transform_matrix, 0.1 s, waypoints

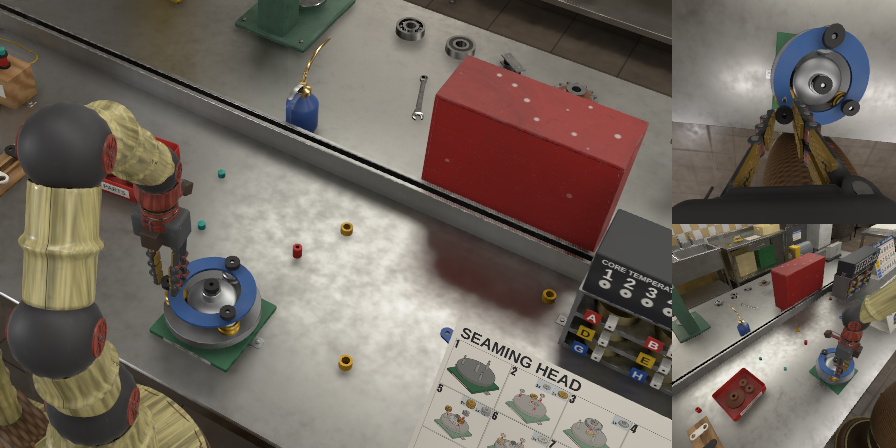R 335 219 147, -1 0 -100, 37 -93 0, 27. Base. Camera -287 -689 1467, 52 44 -73, 68 -73 5
matrix: 0.928 0.373 -0.007 0.335 0.373 -0.928 0.002 0.219 -0.006 -0.004 -1.000 0.147; gripper: 0.027
base: 0.000 0.000 0.000

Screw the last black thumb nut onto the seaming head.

matrix: 0.931 0.365 -0.004 0.335 0.365 -0.931 0.004 0.219 -0.002 -0.006 -1.000 0.143; gripper: 0.019
base: 0.001 0.000 0.000
